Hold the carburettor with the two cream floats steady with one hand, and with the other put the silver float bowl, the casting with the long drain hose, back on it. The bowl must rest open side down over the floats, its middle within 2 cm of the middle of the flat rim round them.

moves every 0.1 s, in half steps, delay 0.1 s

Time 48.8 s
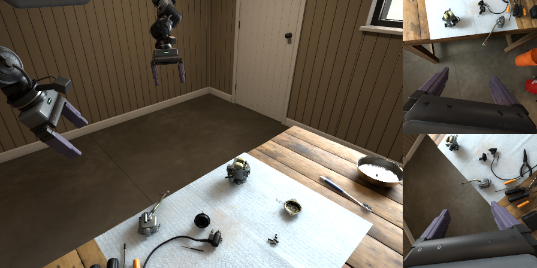C532 R426586380538588527515523404094e333505385 L468594497515585450406497467094e454526608

hold
B500501504
B501502515
B503504530
B504505543
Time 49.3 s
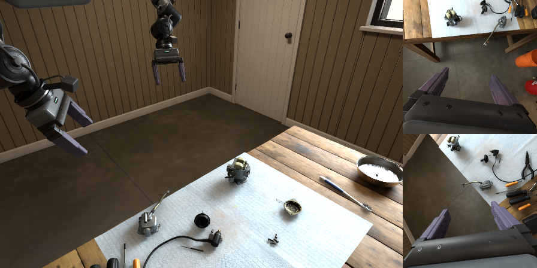C532 R433586383536588529520523405094e340505384 L470594502517586451407497462094e451526612

B504507554
B505508563
B505509569
B505509570
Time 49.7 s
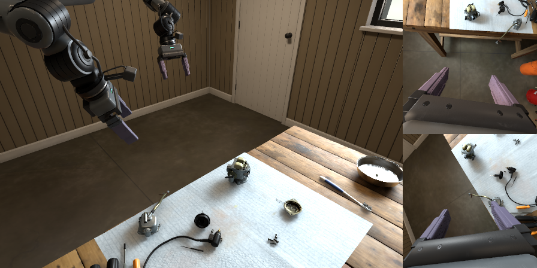C532 R461586400530588536537523410094e369505383 L475594523526585455416497446094e435526628

B505509569
B505508564
B504507556
B503506546
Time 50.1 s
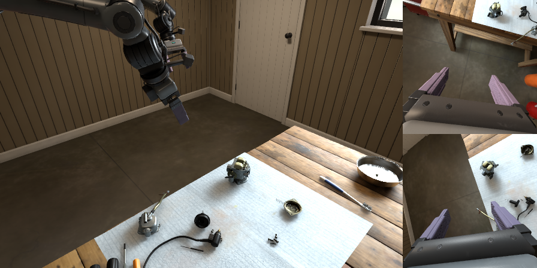C532 R487586426522588541556523420094e399505389 L474594549535585462430497429094e415526642

B502505534
B502503519
hold
hold
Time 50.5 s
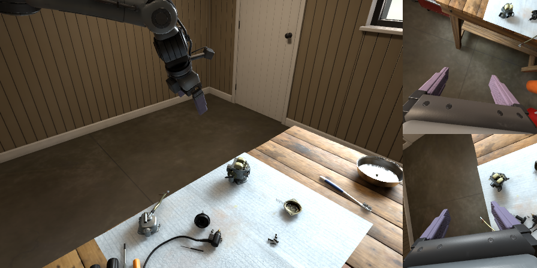C532 R493586432520589542560523423094e409505392 L474594555537585464434497425094e408526645

hold
hold
hold
hold
R492498490498502501500 L509498476499498496495
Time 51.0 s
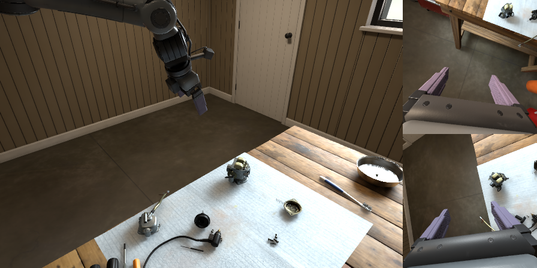C532 R493586432520588542560523423094e408505392 L474594554537586464433497425094e408526645

R484494478497504499500 L519496449497494492488
R478490465497508497500 L525494424494492489500
R472490461495510497500 L532490413493492485480
R469488458495510497500 L532488407492492484500
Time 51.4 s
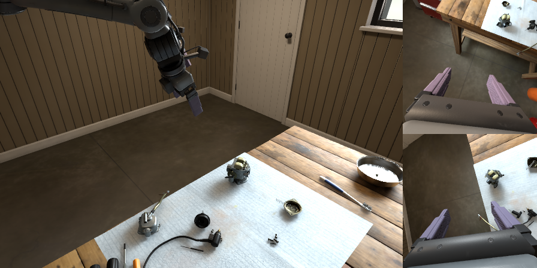C532 R488585425523589538556520419094e401504386 L479593539546581463437500422074e410541635

R468486454495510497500 L534486405492490484492
R465486451495510497500 L534486405491490484500
R465486451495510497500 L534484405491490484493
R465486453495510497500 L532484407492490484500e561534436
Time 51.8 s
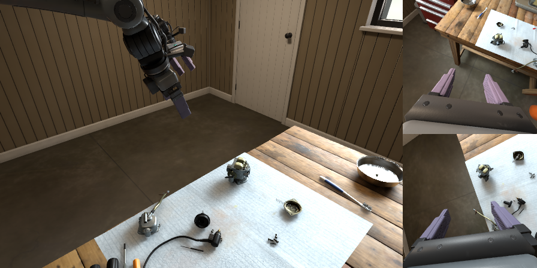C532 R481581415528590533549516415094e390502380 L487590518558572462443502418059e413554619

R467484452495512497500 L530484408492492484492e597514438
R467484452495512497500 L533484409492492484500e619500433
R465484453495510497500 L533482409492490482500e616494419
R465484453494510496500 L528480406491490484500e606490406
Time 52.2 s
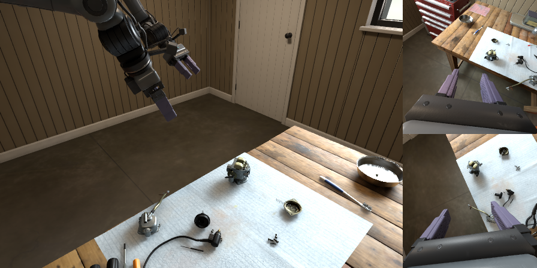C532 R473578404533591526542511410094e379499376 L494586497569562462449504414051e436556603

R465484451496510495500 L528480406491490484500e595482399
R465484453497510497500 L528480406491492484500e585474394
R465482453495510497500 L525478405491492484500e571470390
R467482452494510496500 L526476407491492484500e541480387
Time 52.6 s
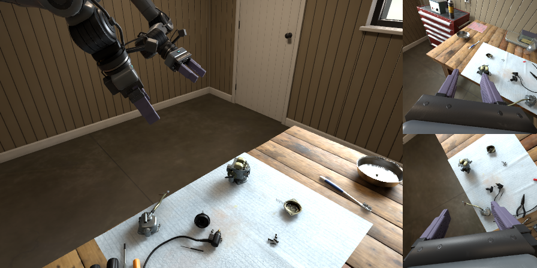C532 R464573392538590519534506406094e367496373 L501580473579549463456503410051e455551580

R467484452496510495500 L523476406491492484500
R465484453497510497500 L522476406491492484500
R466482454497510497500 L522474406490492482500
R470484461497510497500 L520474409491492484500
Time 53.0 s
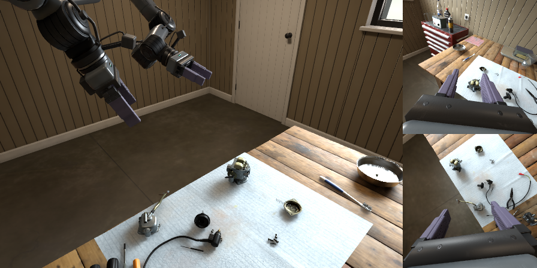C532 R457570381542590514527502404094e356493372 L507575453587535465463502407051e455549556

R474488466497508497500 L516476415491494486500
R481490475497506497500 L513480432494496487500
R487492481 L510488453495496491500
L505496477
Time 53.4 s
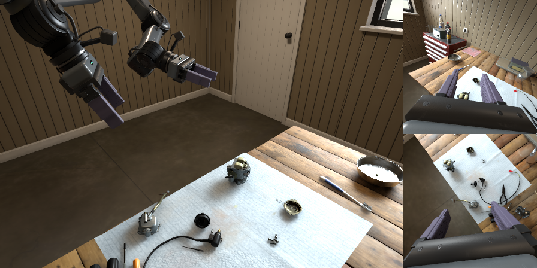C532 R453568377544589511523500403094e350491372 L509571440591526467466500406051e451546538

L500498494
L501500502500500500500
R498500501
hold
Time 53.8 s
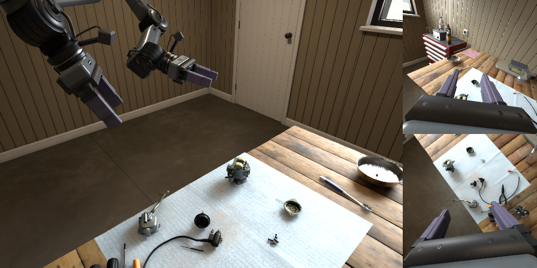C532 R453568376544589511523500403094e350491372 L509571439591526467466500406051e450546537

R500504500 L500506500
R500512500e500510500 L500512500e500512500
R500520500e498520501 L500520500e501522502
R500526500e498528501 L500526500e501530502
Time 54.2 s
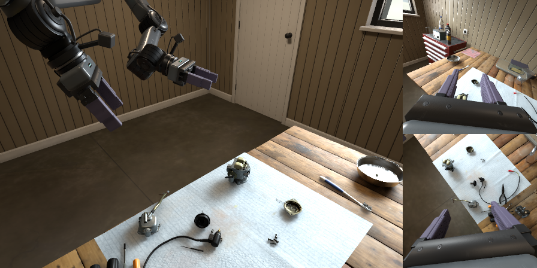C532 R453570376544589511523500403094e350493372 L509574439591526467466500406051e450548537

R500534500e500534500 L500532500e500534500
R500542500e500538500 L498542501e500540500
R500548500e500542500 L500548500e498542501
R500550500e500544500 L500550500e496544499
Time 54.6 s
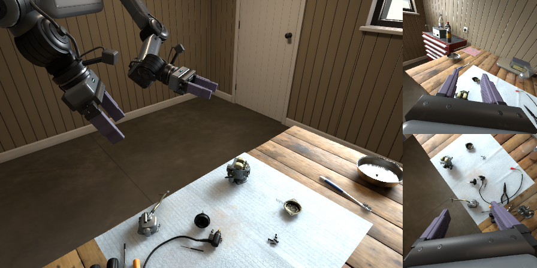C532 R453579376544589511523500403094e350501372 L509583439591526467466500406051e450557537

R500548500e500542500 L500546500e498542501
R500542500e498542501 L500542500e500540500
R502538499e498540501 L500540500e500540500
R500540500e498540501 L500540500e500540500
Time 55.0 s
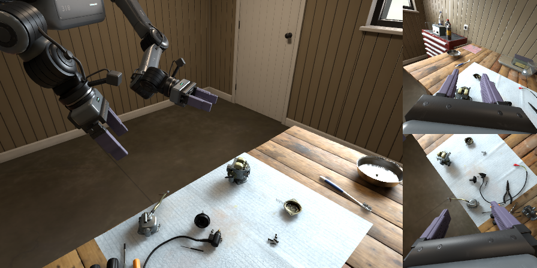C532 R453591376544589511523500403094e350511372 L509594439591526467466500406051e450566537

R500538500500502500500e498538501 L500538500e500540500
R500538500e498538501 L500538500e500540500
R500538500e498540501 L500538500e500540500
R500538500e498540501 L500538500e502538499
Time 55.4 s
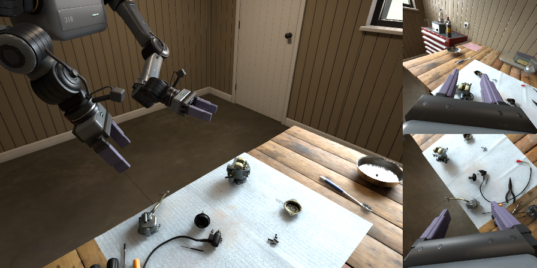C532 R453598376544589510522500403094e350520372 L509601439591526467466500406051e450575537

R500540500e500540500 L500540500e500540500
R500540500e500540500 L500540500e500540500
R498538501e500538500 L498538501e500540500
R500540500e500538500 L500540500e500540500
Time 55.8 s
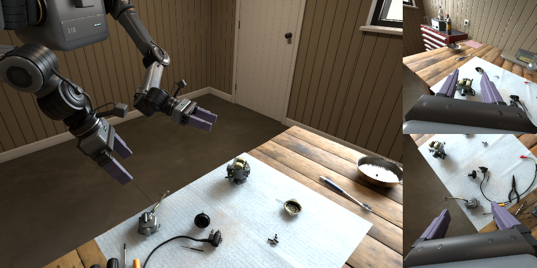C532 R453608376544589510523500403094e350528372 L509611439591526467466500406051e450584537

R500540500e500540500 L500542500e500540500
R500538500e500540500 L500538500e502540499
R500540500e500542500 L499538498e502540499
R500542500e500542500 L500542500e500542500
